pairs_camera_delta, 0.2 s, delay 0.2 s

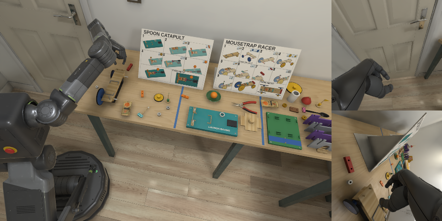R -273 -284 1249, 1 91 41, 100 -4 5, 19, tips 15 23 125, 15 70 126, 6 44 75, -10 40 66, -21 39 59. L -992 -314 1166, 39 49 78, 6 83 -56, 5, tips 15 -32 125, 16 -61 126, 6 -43 74, -10 -40 66, -22 -39 59. Base. Camera 1023, 2 -56 -83

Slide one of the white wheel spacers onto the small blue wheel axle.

R: position x=+3 y=-17 z=+41 rotation rx=+0.0 ry=-0.1 rz=+0.0 grip=+1 thumb thumb_x=+0 thumb_y=+0 thumb_z=+0 index index_x=+0 index_y=+0 index_z=+0 middle middle_x=+0 middle_y=+0 middle_z=+0 ring ring_x=+0 ring_y=+0 ring_z=+0 little little_x=+0 little_y=+0 little_z=+0 | L: position x=+0 y=+0 z=+0 grip=+1 thumb thumb_x=+0 thumb_y=+0 thumb_z=+0 index index_x=+0 index_y=+0 index_z=+0 middle middle_x=+0 middle_y=+0 middle_z=+0 ring ring_x=+0 ring_y=+0 ring_z=+0 little little_x=+1 little_y=+0 little_z=+1 | base forward=+0 left=+0 turn_left=+0.0
